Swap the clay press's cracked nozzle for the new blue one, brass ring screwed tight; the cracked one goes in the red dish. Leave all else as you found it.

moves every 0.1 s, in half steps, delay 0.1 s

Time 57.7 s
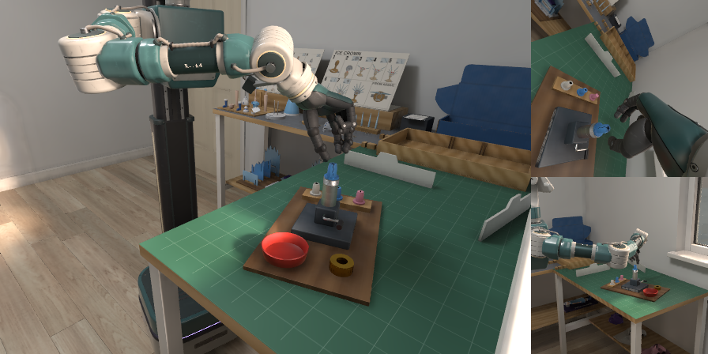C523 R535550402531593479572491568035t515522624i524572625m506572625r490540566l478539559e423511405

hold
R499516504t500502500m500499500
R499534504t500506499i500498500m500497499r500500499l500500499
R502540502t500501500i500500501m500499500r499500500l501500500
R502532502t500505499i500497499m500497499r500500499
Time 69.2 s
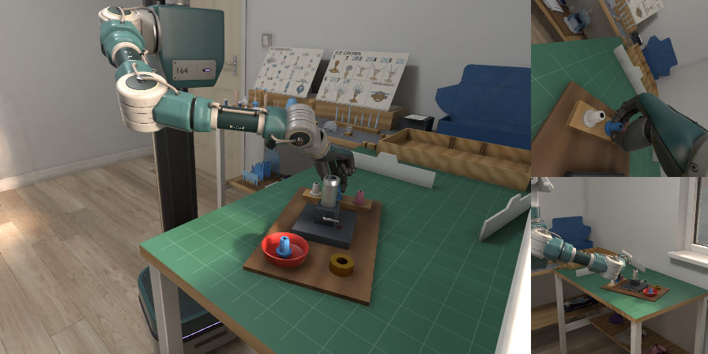C523 R547585433534593488556490582010t515533624i524560625m506558625r490540561l479540555e438531417

R502498502
R502486502r500501497l500501498
R499468504498502502500
R500444502495504503500
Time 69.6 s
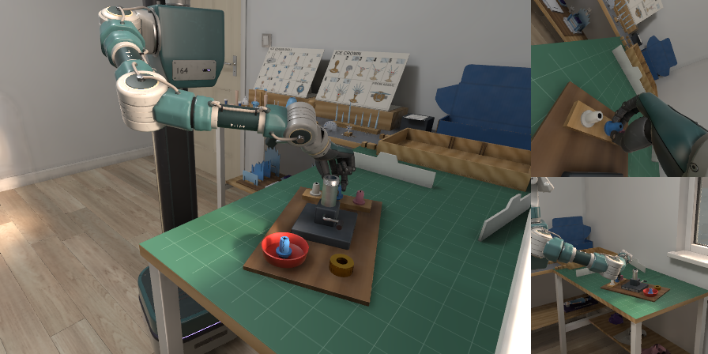C523 R548583433534593487556491582010t515533624i524560625m506558625r490540558l479541553e439531417

R498424498492508507500r499501499l500501498
R495404487490510508500e503426476
R489392473490512510500
R479400446489514512500i498493498r500502499
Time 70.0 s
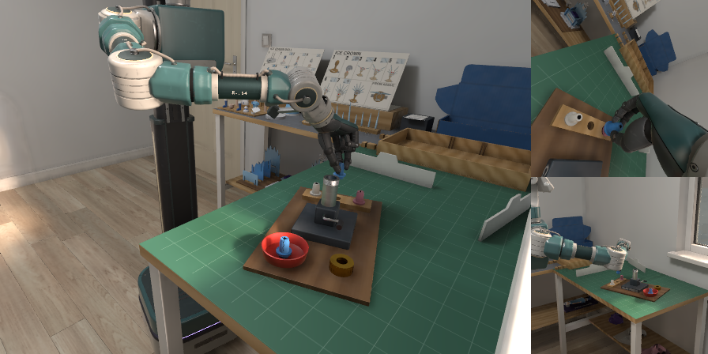C523 R547565430529593479562498579010t515533624i524560625m506558625r490541556l478542551e438519412

R468424422489514512500
R463454406490514510500
R463480406490512510500
R472500429490510508500e487484493
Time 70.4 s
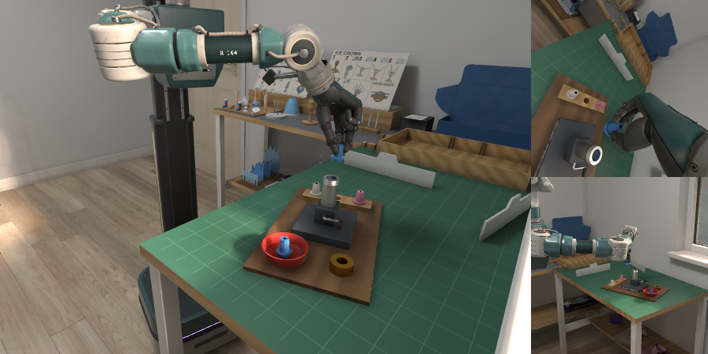C523 R539551412519593469570510571010t515533624i524560625m506558625r490543556l478542551e435507408

R482510457493506505500e493494496
R493510484e498502500
R498504498498502502500
R500500502
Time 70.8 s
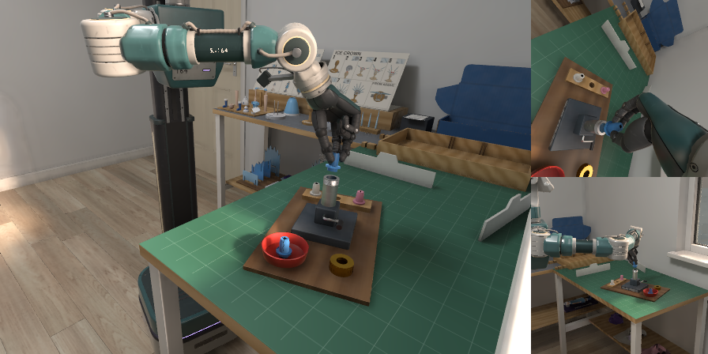C523 R536553403514593465572514568010t515533624i523560625m506558625r490543556l478542551e432505407

hold
hold
R502510500505500503500
R502518500509502508500
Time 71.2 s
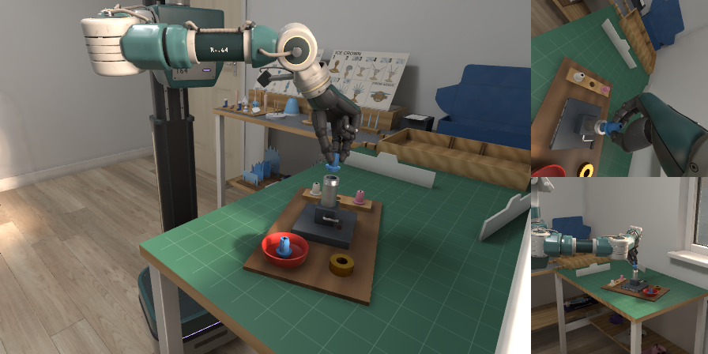C523 R536553403514593465572515568010t515533624i523560625m506558625r490543556l478542551e432505407

R504516501
R502508502
R501504504
R503502507
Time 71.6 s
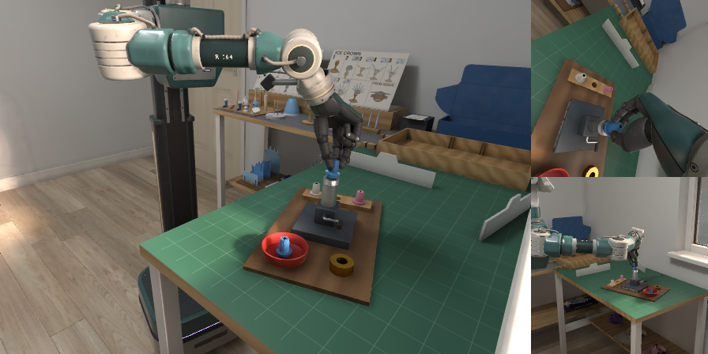C523 R536556402510594468572515567010t515533624i523560625m506558625r490543556l478542551e434506408

R505502507
R505502507
R501502504505500495500
R498502502508500491500
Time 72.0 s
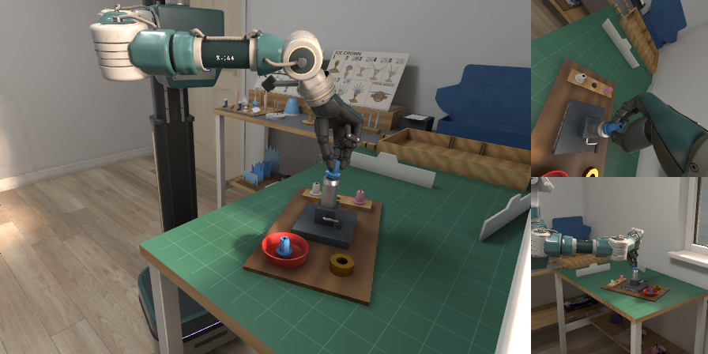C523 R537557403511594468572515567010t515533624i523559625m506558625r490543556l478542551e435507408

R495504497511500486500
R493504494514500484500
R493504494516500483500
R493502494514500483500
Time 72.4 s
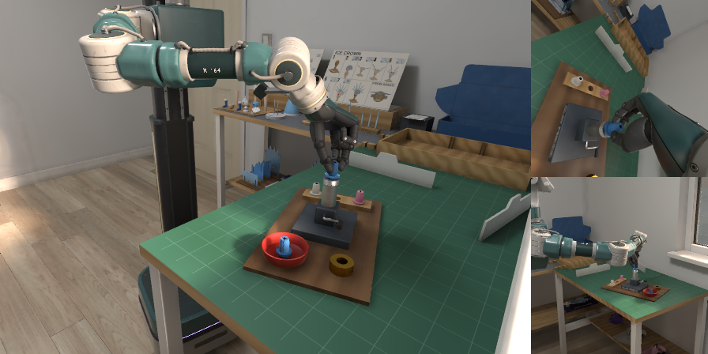C523 R536558402520595477573501568010t515533624i523559625m506558625r490543556l478542551e430511407

R493504496511500488500
hold
hold
R500500502500500500500
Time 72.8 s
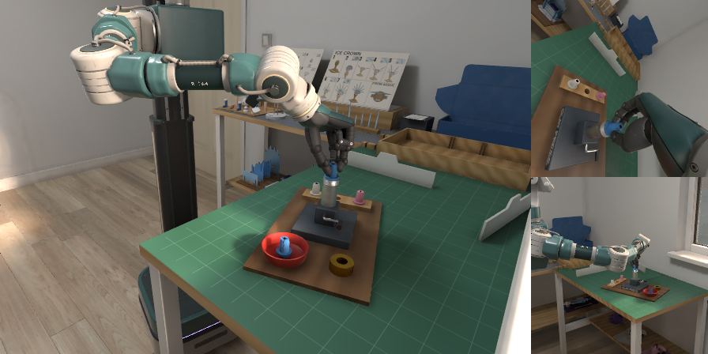C523 R535558402527595484573491568010t515533624i523559625m506558625r490543556l478542551e426516407

hold
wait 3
Rt501509497i499494498m500497498
Rt500503499i500498499m500499499
Rt500499500i500501500m500501500
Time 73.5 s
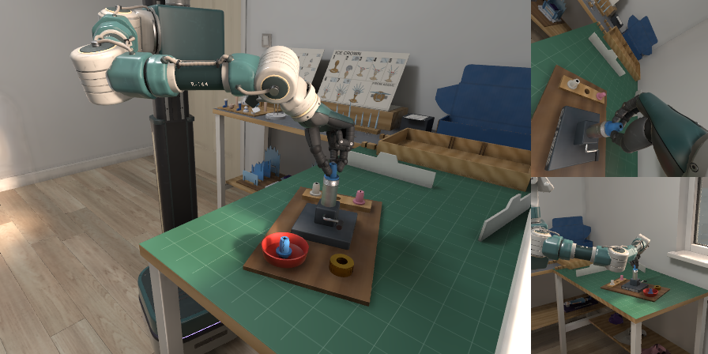C523 R535558402527595484573491568011t515533624i524560625m506558625r490543556l478542551e426516407

Rt500499500i500501500m500501500
Rt500498500i500502500m500502500
Rt500497500i500502500m500502500
Rt500494500i500506500m500507500r500499501l500499501
Rt500491500i500510500m500512500r500499502l501497503
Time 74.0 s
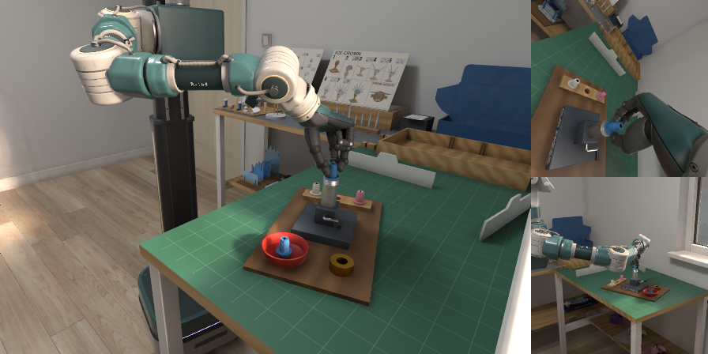C523 R535558401527595484573491568017t515530624i524563625m506561625r490543556l478542551e426516407

Rt500493500i500508500m500510500r500498506l500499504
Rm500505500r500499504l500499503
Ri500501500l500499506
Rr500498503l501499504
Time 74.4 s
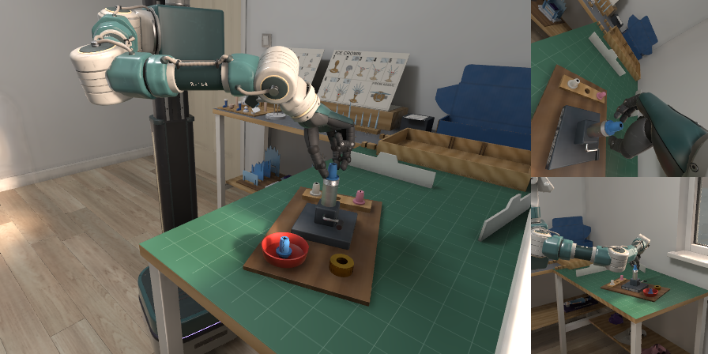C523 R535558401527595484573491568034t515522624i524572626m506571625r490541561l478540554e426516407

R501496504r500498504l501500504
R501474504l501500502
R500452498500504500500t500497501i500503500m500503500r500500502
R501452476504518501500t500492500i500509500m500509500r500501501
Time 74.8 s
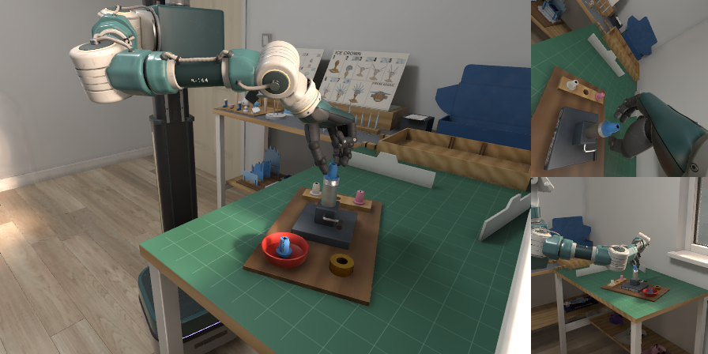C523 R535555401527595484573491568034t515522624i524572626m506571625r490539564l479539559e426515407

R503468447509534504500t500489500i500511500m500512500r500501501
R505490419515546507500r500501501
R506508405516554510500
R506530405516558510500e530492511
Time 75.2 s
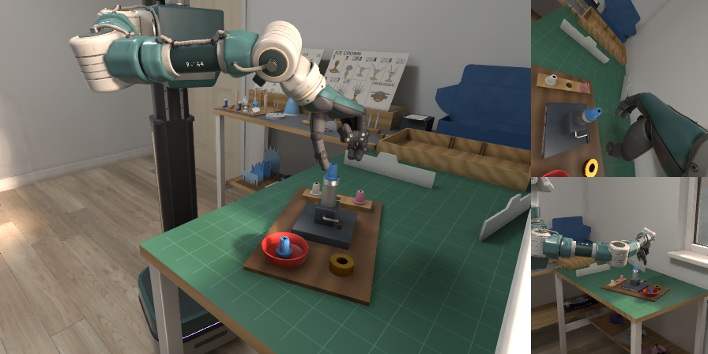C523 R536550388519597486589489544056t515512624i524582626m506583625r490540566l479539560e428511406

R504550413515560507500e534500511
R504572431515560507500e536510516
R503590449514560509500e541524521
R502596470514556509500e540530523
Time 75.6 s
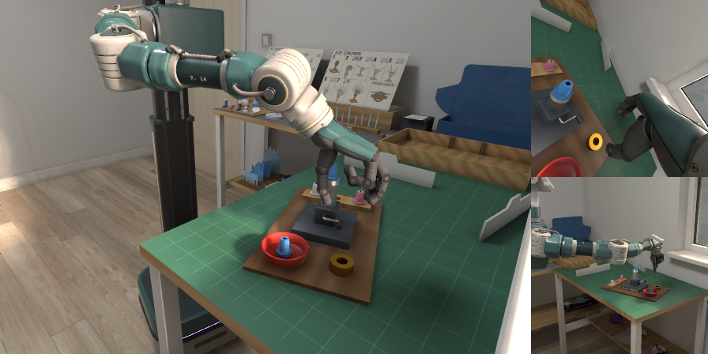C523 R536562370507599492600493500057t515511624i524583626m506584625r490540566l479539560e434510409

R503592486512552509500
R501572496509540506500
R500548500505528503500
R500526502502514502500
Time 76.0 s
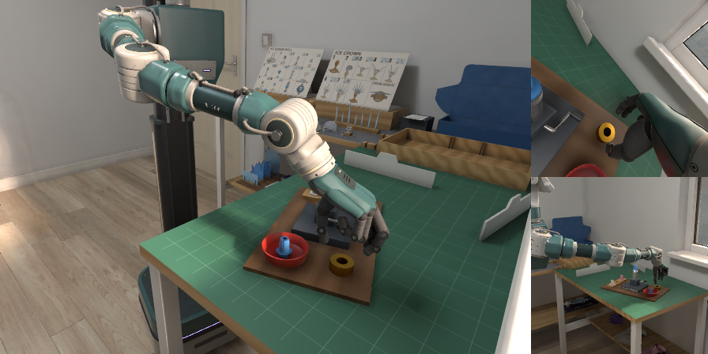C523 R537579366501600500594499466057t515511624i524583626m506584625r490540566l479539560e441516413

hold
hold
hold
hold
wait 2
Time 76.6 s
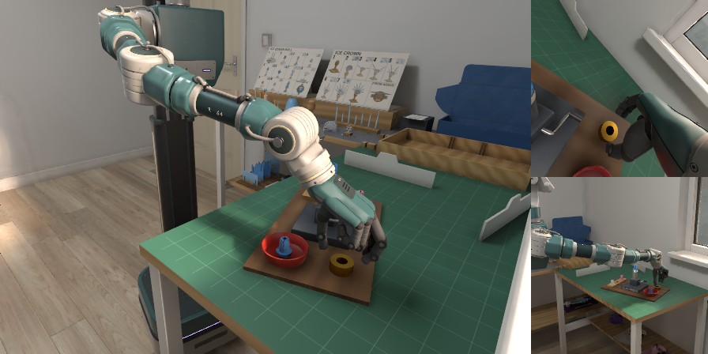C523 R537582366500600500593500463057t515511624i524583626m506584625r490540566l479539560e443517414

R499496506
hold
hold
hold
R497514505t500502500i500498500m500498500
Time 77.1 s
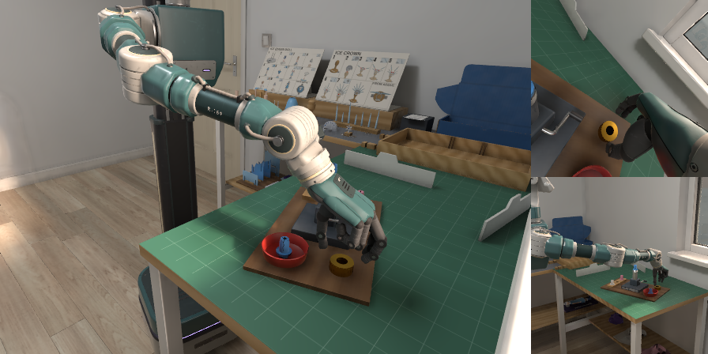C523 R537581366500600500593500463057t515511624i524583626m506584625r490540566l479539560e443517414

R496530507t501506500
R497534505t500501500
R497528503
R499516504t500498500
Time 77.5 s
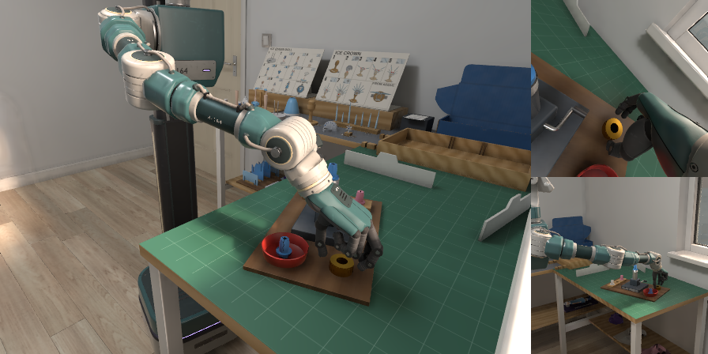C523 R536586367500600500593500463052t515514624i524581626m506582625r490540566l479539560e443520415

hold
hold
Rt500503500i500497500m500497500
Rt500508500i500492500m500491500
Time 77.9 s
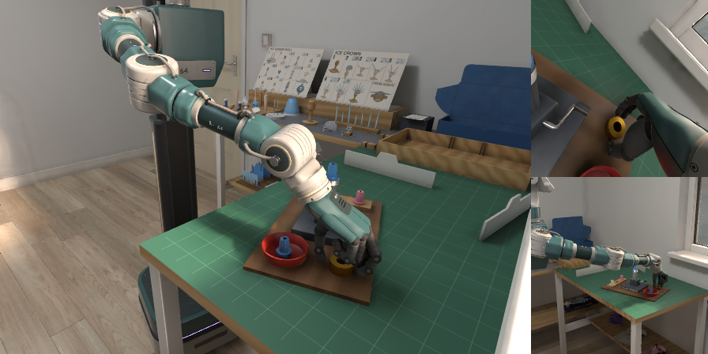C523 R536589367500600500593500463054t515512624i524581626m506582625r490540566l479539560e444521416

Rt500512500i500488500m500488500
Rt500511500i500488500m500488500
Rt500508500i500498500m500495500
Rt500502499i499497499m500499499
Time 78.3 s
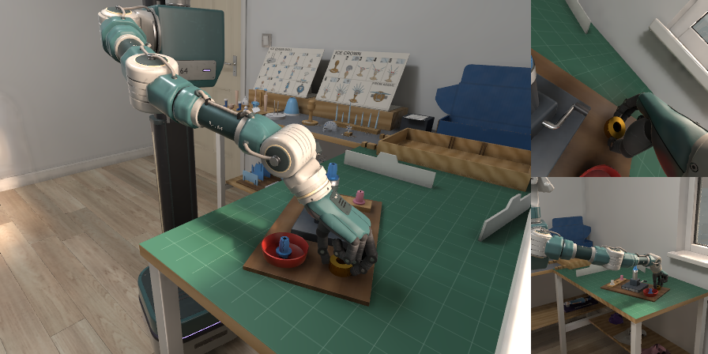C523 R536589367500600500593500463036t515520625i524571626m506571626r490540566l479539560e444521416

Rt501510498i499494498m500496498r500500498l500501498
Rt502517496i499490498m500492497r500500497l500500497
Rt502520495i499489498m500491497l501500497
Rt502520495i498488498m500490497r500500497l501500497
Rt502520495r500500497
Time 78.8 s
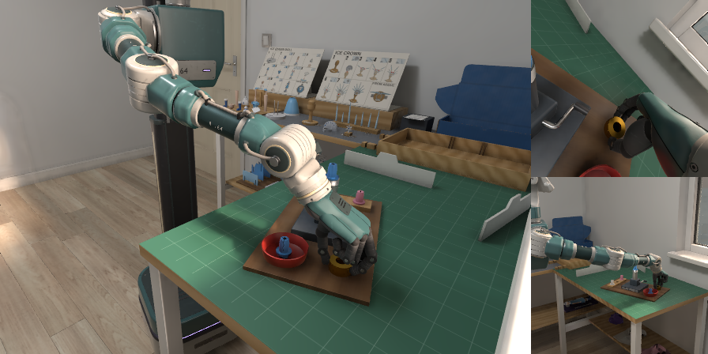C523 R536589367500600500593500463034t515522624i524571626m506570625r490540563l479539557e444521416

Ri498488497l500500498
Rr500500497l500500498
R499494506
R499472506500494500500r500501497l500501498
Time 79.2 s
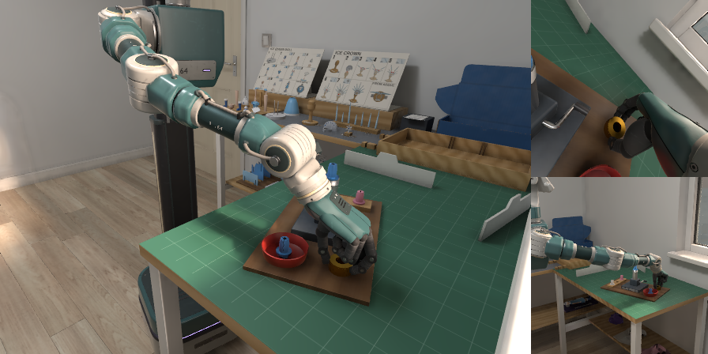C523 R536589367500600500593500463034t515521624i524571626m506570625r491540559l479539554e444521416

R499446504500484500500
R500422508500466500500
R499404514500450500500r499501499l500501499
R499398522498444498500
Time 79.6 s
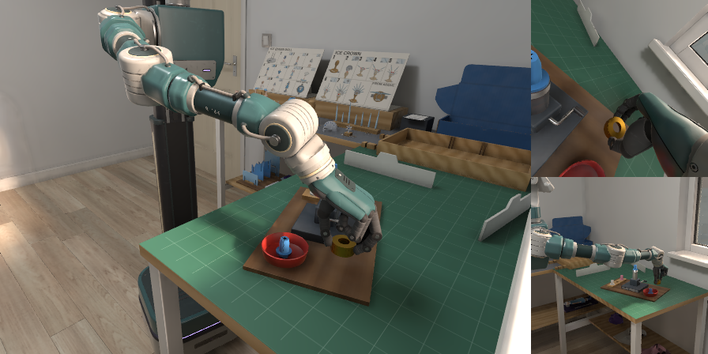C523 R536576367500600500598500480034t515521624i524571626m506570625r491541557l479540552e443517414

R499398533498442498500
R500404549500440500500t501520495r500501499l500501499
R500414566500440500500
R499436584500440500500e510468502
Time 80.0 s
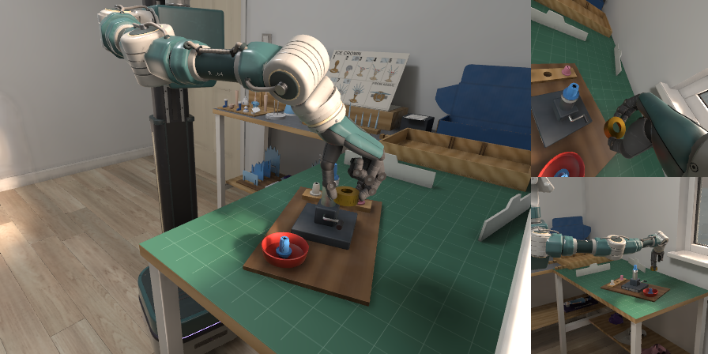C523 R536555375500600500597500524034t515521624i524571626m506570625r490542557l478542551e447508414

R498456598500440500500
R497474600500444500500
R499488594502450500500
R497502571502460502500
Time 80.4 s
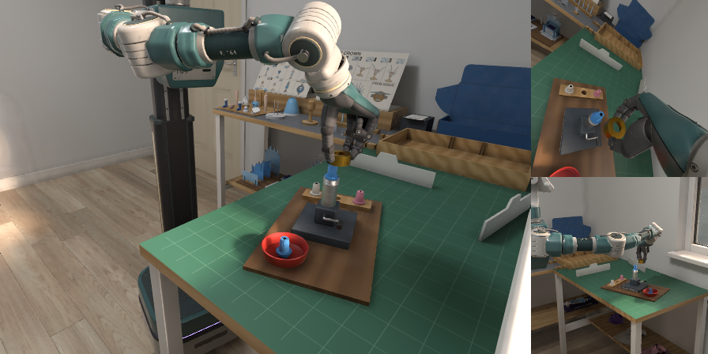C523 R535547396501600500575500566034t515521624i524571626m506570625r490542556l478542551e446505414

R498512547500472502500
R499510524
R500504510502496500500
hold
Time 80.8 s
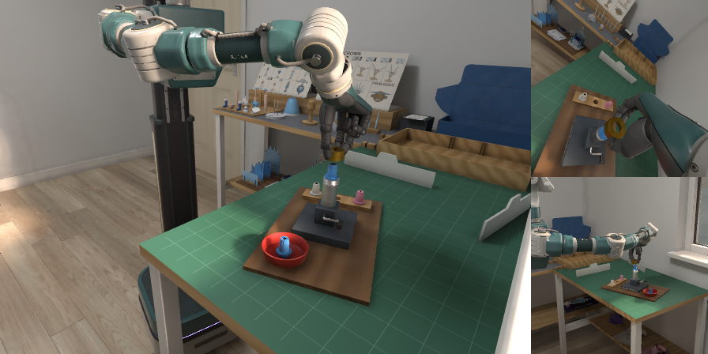C523 R535549402500600500566500575034t515521624i524571626m506570625r490542556l478542551e448506415

hold
hold
R501514504
R503530505
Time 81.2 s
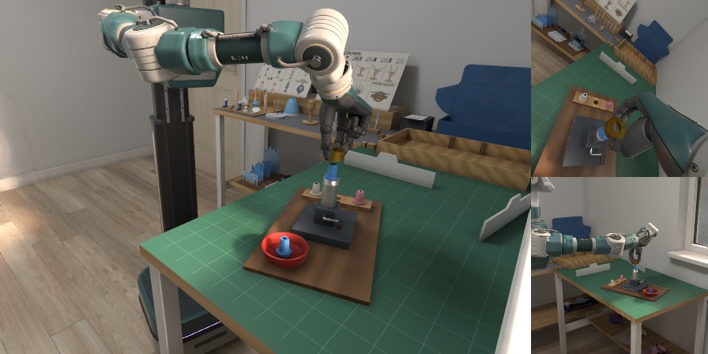C523 R535549402500600500566500575034t515521624i524571626m506570625r490542556l478542551e448506415

R502538502
R500534502
R499526504
R499518504
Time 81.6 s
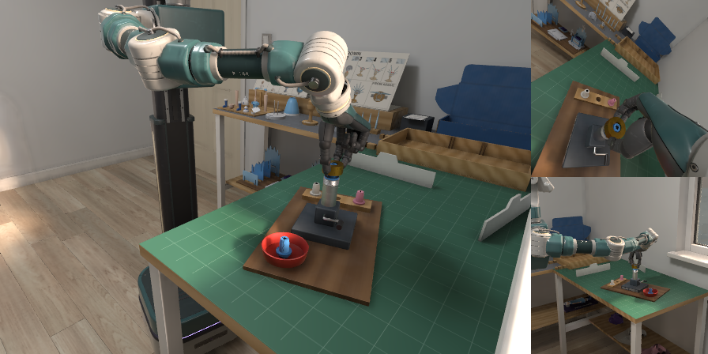C523 R536557402500600501566500575034t515521624i524571626m506570625r490542556l478542551e449510416

R499514504
R499512504
R499508504
hold
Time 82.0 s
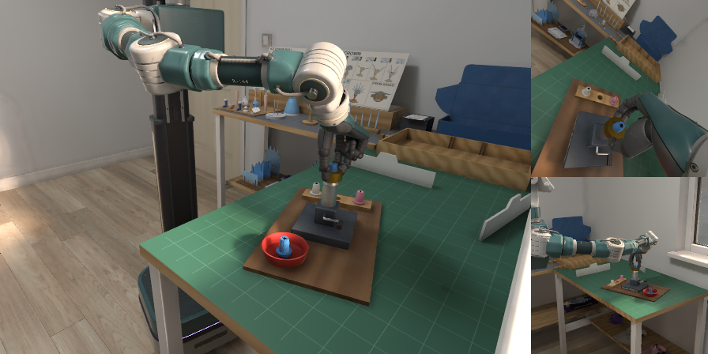C523 R536560401500600500566500575034t515521624i524571626m506570625r490542556l478542551e449512417

hold
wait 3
R497498503500506500500
R497498503500526500500
R497498503500550500500
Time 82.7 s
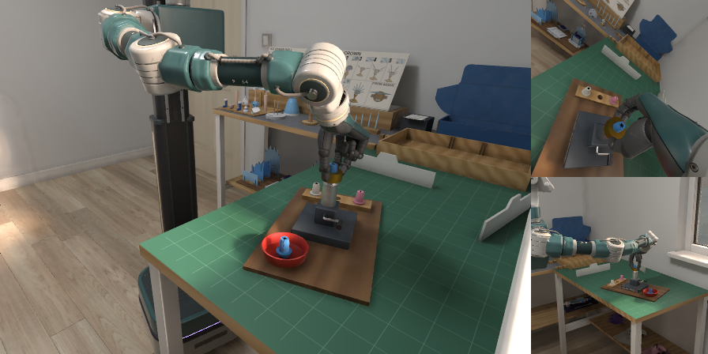C523 R536560402500600500568500574034t514521624i524570626m506570625r490542556l478542551e448512416

R497496503500572502500t504521495m499491497r500501499
R498496502500584502500
R497496503500586500500e442486473
R497496503500584500500
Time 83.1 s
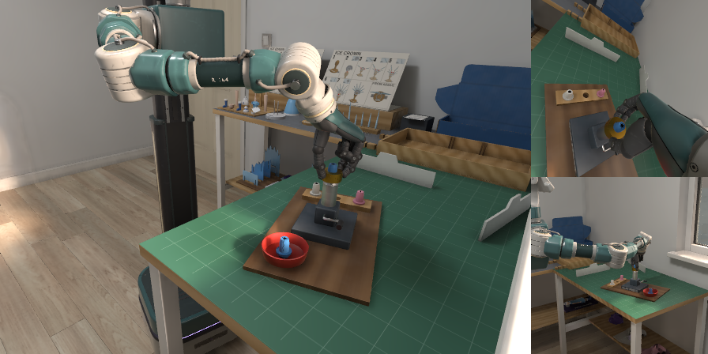C523 R536560402499600500594501533033t514522624i524571626m506570625r490543556l478542551e434515409

R499496504502582500500e481490492
R499496504500582500500
R499496504500584502500
R499498504500588502500
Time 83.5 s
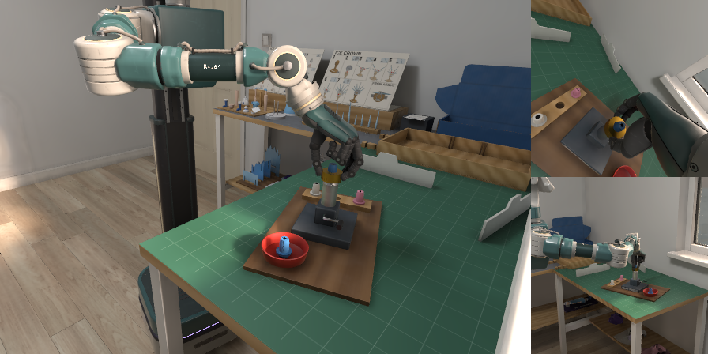C523 R535560402500600500596500472033t514522624i524571626m506571625r490543555l478542551e428512406

R499498504500596502500
R501498504500598502500
R501498504499600504500e578494535
R499498504501600504500
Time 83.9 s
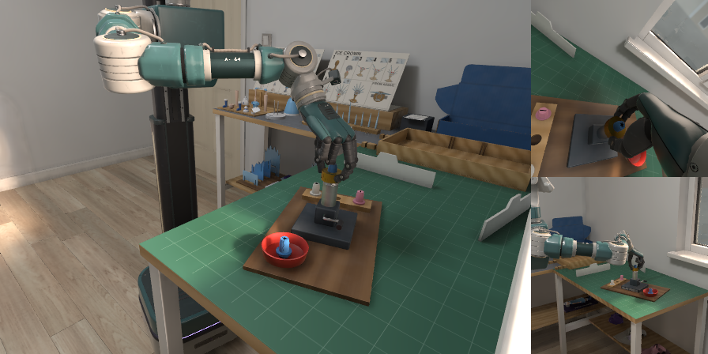C523 R535560401501600500557500418033t515522624i524571626m506570625r490543555l478542551e437512410

R501498504501600504500e587496553
R501500504501598504500e591482560
R499500504499596504500e590474566
R499498504499584504500
